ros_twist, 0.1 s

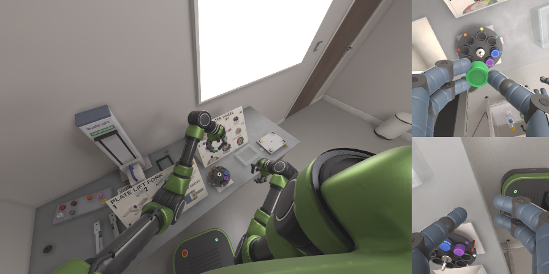R 339 -412 916, 8 9 -99, -100 -4 -9, 30, tips 0 -24 146, 12 23 146, -12 23 146. L 491 -219 1075, -4 -6 -100, -13 -99 6, 16, tips 0 15 145, 12 -18 146, -12 -17 147. Base. Camera 106 -27 1678, 61 -21 -77, -32 -95 0

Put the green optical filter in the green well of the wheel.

right_twist: {linear: {x: 0.000, y: 0.000, z: 0.000}, angular: {x: 0.00, y: 0.00, z: 0.00}}
right_gripper: {position: 0.030}
right_thumb: {thumb_x: 0.000, thumb_y: 0.000, thumb_z: 0.000}
right_index: {index_x: 0.000, index_y: 0.000, index_z: 0.000}
right_middle: {middle_x: 0.000, middle_y: 0.000, middle_z: 0.000}
left_twist: {linear: {x: -0.039, y: -0.091, z: -0.251}, angular: {x: 0.11, y: -0.07, z: -0.20}}
left_gripper: {position: 0.002}
left_thumb: {thumb_x: 0.000, thumb_y: 0.000, thumb_z: 0.000}
left_index: {index_x: 0.000, index_y: 0.000, index_z: 0.000}
left_middle: {middle_x: 0.000, middle_y: 0.000, middle_z: 0.000}
cmd_vel: {linear: {x: 0.000, y: 0.000}, angular: {z: 0.00}}
